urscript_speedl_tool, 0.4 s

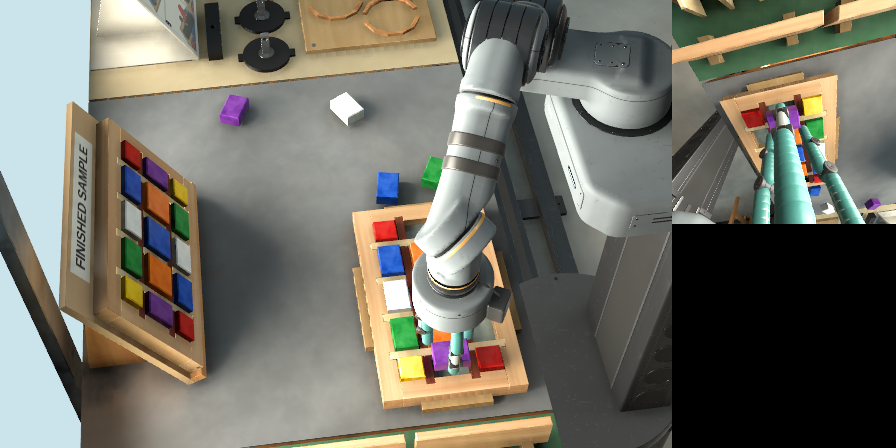R 126 1283 756, 5 99 10, -80 10 -59, 48. Base. Camera 1351, -2 80 60, 100 2 0

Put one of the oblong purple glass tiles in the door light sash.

speedl(in_tool([0.003, -0.002, 0.023, 0.00, 0.00, -0.04]), a=5)
rq_move(171)
set_base([0.000, 0.000, 0.000])
